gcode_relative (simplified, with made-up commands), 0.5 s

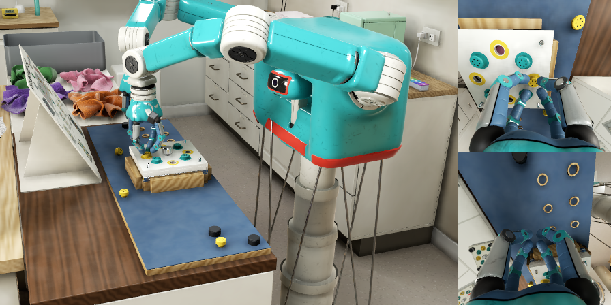R 457 -213 106, -1 0 -100, -45 89 0, 14, tips 0 -14 123, 14 0 123, 0 14 123, -13 0 123. L 487 -24 97, -1 -1 -100, 74 68 -1, 19, tips 0 14 123, 20 0 123, 0 -19 123, -14 0 123. Base. Camera 847 1300 656, -37 -84 -39, -92 39 3

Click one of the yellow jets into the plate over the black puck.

T1 G91 G1 X0.0 Y0.0 Z0.0 A0.0 B0.0 C0.0 S14.7
T2 G91 G1 X0.3 Y0.0 Z-13.9 A0.0 B0.0 C0.0 S13.3
T2 M100 (thumb) 0.0 -1.6 -1.6
T2 M100 (index) -6.8 0.0 -1.8
T2 M100 (middle) 0.0 5.8 -1.6
T2 M100 (ring) 3.3 0.0 -2.2
